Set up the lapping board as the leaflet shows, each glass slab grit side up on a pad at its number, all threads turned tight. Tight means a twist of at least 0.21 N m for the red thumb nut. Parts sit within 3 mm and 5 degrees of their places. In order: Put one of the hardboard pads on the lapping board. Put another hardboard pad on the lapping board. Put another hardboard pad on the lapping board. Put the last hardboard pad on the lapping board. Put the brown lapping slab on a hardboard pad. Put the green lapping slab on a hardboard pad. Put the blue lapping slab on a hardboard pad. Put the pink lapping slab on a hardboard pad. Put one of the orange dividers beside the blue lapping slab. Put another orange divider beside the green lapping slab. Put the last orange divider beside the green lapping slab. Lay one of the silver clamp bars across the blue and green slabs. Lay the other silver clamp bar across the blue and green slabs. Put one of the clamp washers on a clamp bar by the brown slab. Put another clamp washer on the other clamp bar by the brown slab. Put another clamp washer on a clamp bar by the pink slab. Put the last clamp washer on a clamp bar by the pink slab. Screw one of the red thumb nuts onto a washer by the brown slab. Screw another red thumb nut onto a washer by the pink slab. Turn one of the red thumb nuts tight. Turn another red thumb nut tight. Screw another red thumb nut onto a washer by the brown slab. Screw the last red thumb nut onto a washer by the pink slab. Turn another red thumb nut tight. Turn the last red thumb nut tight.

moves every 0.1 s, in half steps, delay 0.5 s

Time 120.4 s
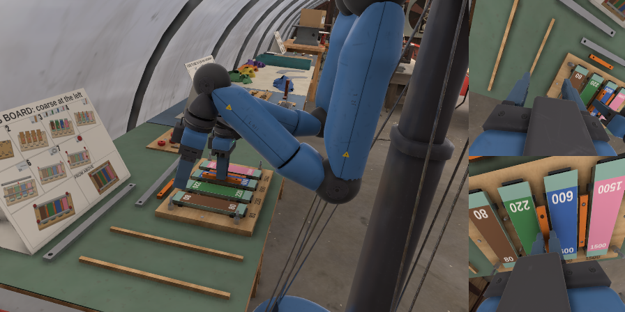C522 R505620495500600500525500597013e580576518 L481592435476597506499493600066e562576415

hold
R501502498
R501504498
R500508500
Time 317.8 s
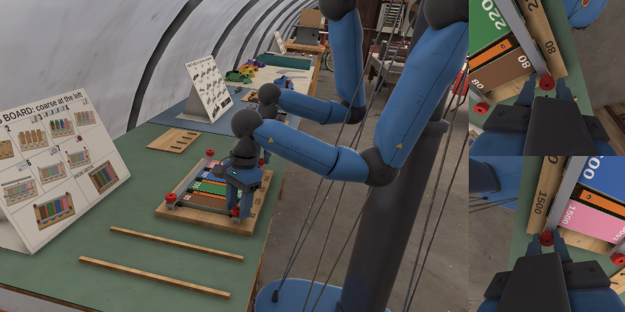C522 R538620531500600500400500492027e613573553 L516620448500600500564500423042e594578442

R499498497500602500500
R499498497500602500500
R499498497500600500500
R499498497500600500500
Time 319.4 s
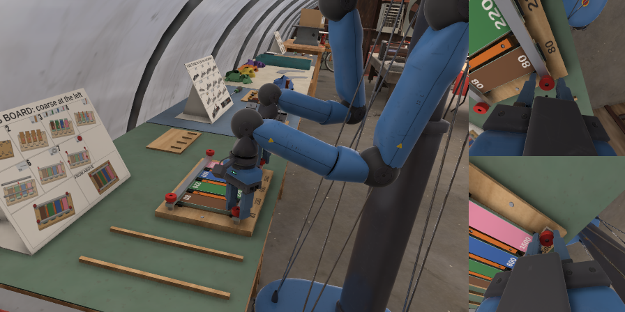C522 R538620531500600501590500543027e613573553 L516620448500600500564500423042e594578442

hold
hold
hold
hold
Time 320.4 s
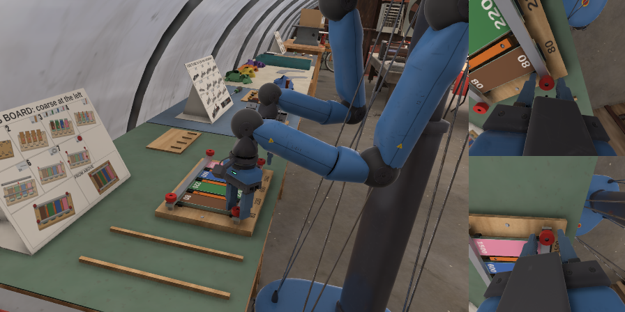C522 R538620531500600500600500499042e613573553 L516620448500600500564500423042e594578442

R432470586501540510500 L523472401502444508500
R422488599501546510500 L528490388503436506500
R421496600501548510500 L529498386502436505500
R427500594502544508500 L528500396501440503500
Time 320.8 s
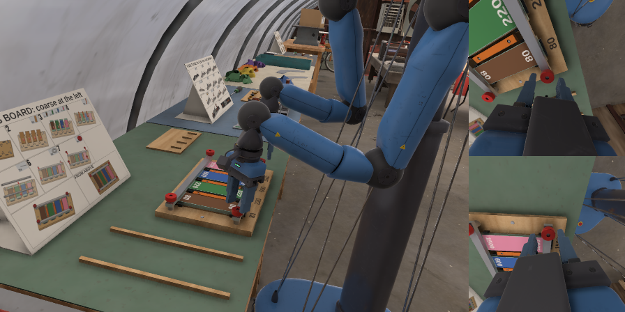C522 R536611533496600499600504496042e612574550 L516611446491600500568506427042e597579441

R438502582502538505500 L526500412502448501500
R458502559501528503500 L519500437503464499500
R476500535501516498500 L511500463502478497500
R490500515501508498500 L506500481
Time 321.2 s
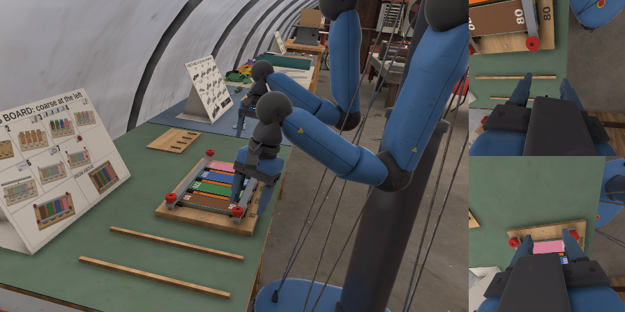C522 R521605551489599501594511466060e599578541 L521605424485599498591513460060e602579438

R495500504500502500500 L502502492499496497500
hold
hold
hold
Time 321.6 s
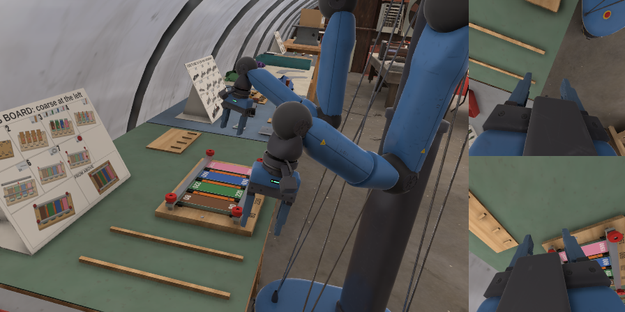C522 R510605566487599504582513444060e586580542 L526605408486599496599514492060e602579437

hold
hold
hold
hold
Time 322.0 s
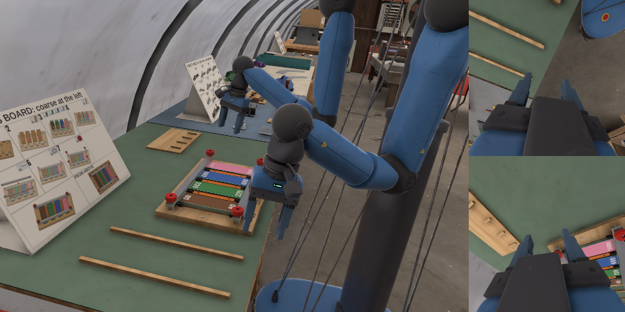C522 R509605567487599504581513443060e585580542 L527605406488599495599512495060e601579436

hold
hold
hold
hold
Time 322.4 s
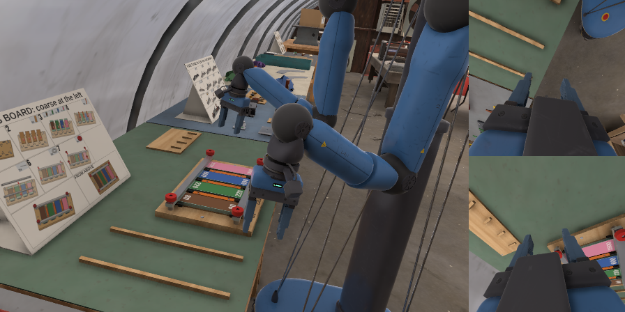C522 R509605567487599504581513443060e585580542 L527605406488599495599512495060e601579436

hold
hold
hold
hold
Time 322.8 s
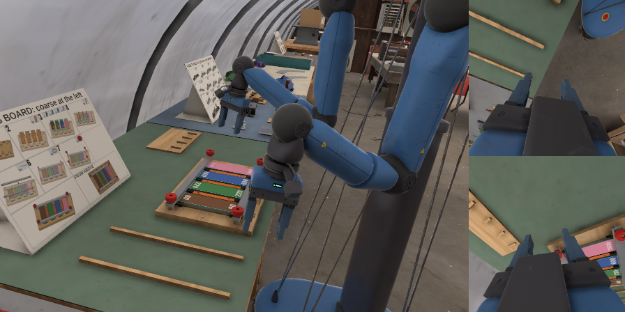C522 R509605567487599504581513443060e585580542 L527605406488599495599512495060e601579436

done
